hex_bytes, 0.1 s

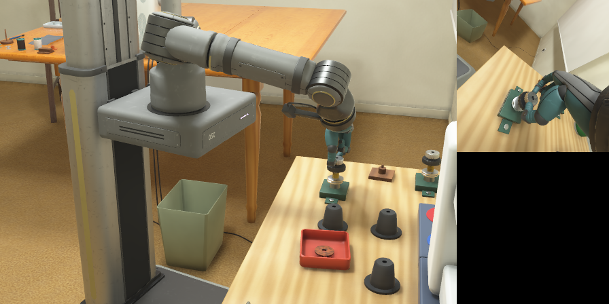R 211 479 1099, -1 100 -1, 51 1 86, 12, tips 14 22 90, 15 56 91, 5 37 53. Base. Camera 544, 0 38 92, 100 0 0

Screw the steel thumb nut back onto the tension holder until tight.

8018078007F07EF9BAFFF800800800800800800800800800800800800
